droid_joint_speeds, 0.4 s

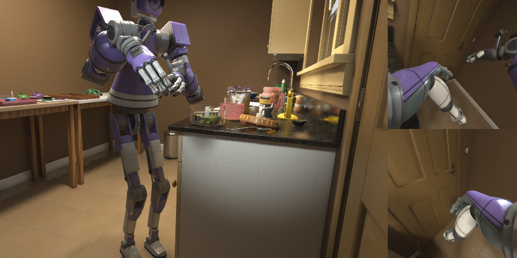R joints 58 26 -7 74 33 -69 43, 667 -290 1073, 29 50 -81, 86 -51 0, 48, tips 15 15 124, 21 79 126, 4 78 125, -12 79 121. L joints 36 12 -49 117 8 -59 90, 430 -144 1052, 11 -84 -53, -99 -13 0, 96, tips 15 12 123, 24 -106 124, 6 -107 125, -10 -40 66. Torso joints 517. Base. Camera 1244 -681 1099, -75 64 -19, 64 76 4

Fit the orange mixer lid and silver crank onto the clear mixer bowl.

[0.00, 0.00, 0.00, -0.01, 0.01, 0.01, -0.01, 0.50, 0.000, 0.000, 0.000, 0.000, 0.000, 0.000, 0.000, 0.000, 0.000, 0.000, 0.000, 0.000, 0.01, -0.01, -0.01, -0.01, 0.00, -0.02, 0.00, 0.00, 0.000, 0.000, 0.000, 0.000, 0.000, 0.000, 0.000, 0.000, 0.000, 0.000, 0.000, 0.000, 0.000, -0.060, 0.110, 0.229]
